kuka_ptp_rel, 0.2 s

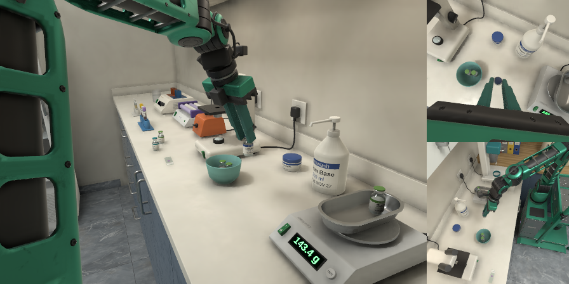R joints -95 17 -53 97 -3 51 31, 684 397 181, 38 13 -92, 31 -95 0, 24. Camera 351 -238 412, 34 88 -32, 93 -37 -4

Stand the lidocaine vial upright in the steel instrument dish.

PTP_REL {A1 -0.44, A2 -3.81, A3 -2.20, A4 3.70, A5 2.68, A6 -1.28, A7 -5.15}
GRIP(0.2)
